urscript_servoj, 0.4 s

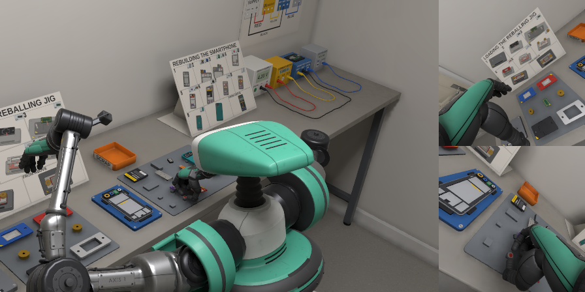R joints 99 72 -84 143 54 -80 73, 437 -174 7, 0 0 -100, 100 1 0, 7, tips 18 31 107, 18 63 108, 6 44 74, -10 40 66, -21 39 60. L joints 144 74 -83 112 94 -98 38, 457 301 281, 0 0 -100, -100 0 0, 96, tips 15 12 123, 21 -106 124, 4 -106 125, -13 -107 122, -28 -104 102. Torso joints 149. Base. Camera -490 939 1055, 51 -70 -50, -75 -65 12
servoj([1.7316, 1.2629, -1.4694, 2.5040, 0.9501, -1.3914, 1.2758]) # right
rq_move(235) # right
set_thumb([0.018, 0.031, 0.107]) # right
set_index([0.018, 0.063, 0.108]) # right
set_middle([0.006, 0.044, 0.074]) # right
set_ring([-0.010, 0.040, 0.066]) # right
set_little([-0.021, 0.039, 0.060]) # right
servoj([2.5125, 1.2912, -1.4523, 1.9518, 1.6408, -1.7132, 0.6667]) # left
rq_move(0) # left
set_thumb([0.015, 0.012, 0.123]) # left
set_index([0.021, -0.106, 0.124]) # left
set_middle([0.004, -0.106, 0.125]) # left
set_ring([-0.013, -0.107, 0.122]) # left
set_little([-0.028, -0.104, 0.102]) # left
set_torso([0.149])
set_base([0.000, 0.000, 0.0000])

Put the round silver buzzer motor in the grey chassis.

servoj([1.7258, 1.2639, -1.4727, 2.5040, 0.9410, -1.3869, 1.2781]) # right
rq_move(255) # right
set_thumb([0.018, 0.035, 0.107]) # right
set_index([0.019, 0.053, 0.108]) # right
set_base([0.000, 0.000, 0.0001])
